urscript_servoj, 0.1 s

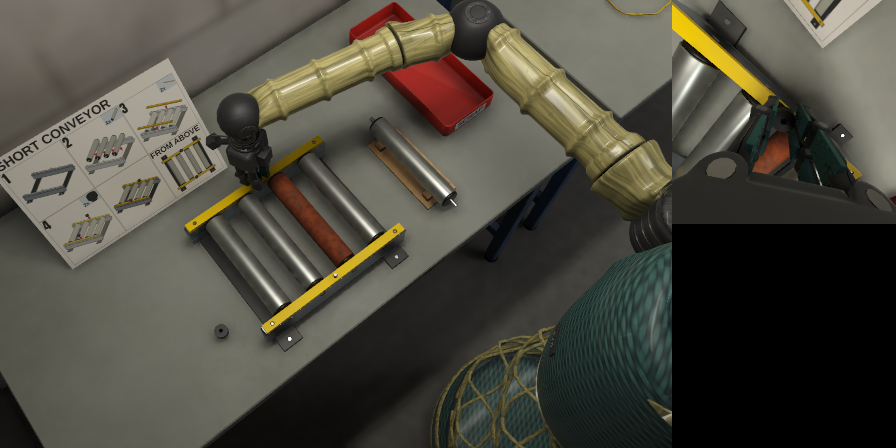R joints 93 36 83 82 93 85 50, 874 -181 107, 0 0 -100, -8 -100 0, 25. Torso joints 630. Base. Camera 457 398 1371, 15 -38 -91, -94 -35 -1
servoj([1.6275, 0.6273, 1.4441, 1.4279, 1.6301, 1.4809, 0.8726])
rq_move(199)
set_torso([0.630])
set_base([0.000, 0.000, 0.0000])

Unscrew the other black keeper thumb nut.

servoj([1.6289, 0.6267, 1.4419, 1.4270, 1.6336, 1.4807, 0.4319])
rq_move(255)
set_base([0.000, 0.000, -0.0003])
